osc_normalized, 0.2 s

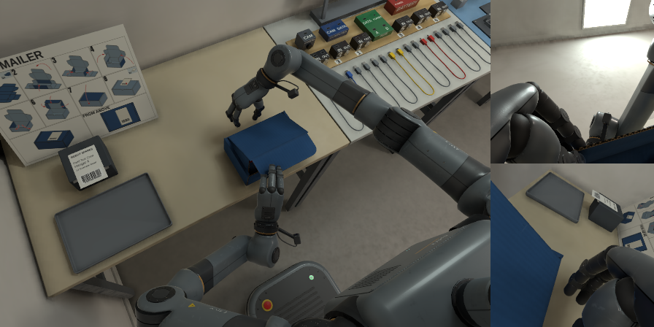R 663 -10 936, -10 3 -99, 17 99 2, 42, tips 17 17 124, 26 76 125, 6 76 125, -13 40 66. L 453 19 988, 82 -56 -10, -13 -1 -99, 0, tips 14 -36 123, 24 -49 124, 6 -52 125, -14 -43 56. Base. Camera 213 315 1791, 34 -26 -90, -49 -87 7

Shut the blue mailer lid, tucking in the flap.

[-0.001, 0.000, -0.047, 0.000, 0.000, 0.000, 0.14, 0.000, 0.000, 0.000, 0.000, 0.000, 0.000, 0.000, 0.000, 0.000, 0.000, 0.000, 0.000, 0.000, 0.000, 0.000, 0.000, 0.000, 0.000, 1.00, 0.000, 0.000, 0.000, 0.000, 0.000, 0.000, 0.000, 0.000, 0.000, 0.000, 0.000, 0.000, 0.000, 0.000, 0.000]
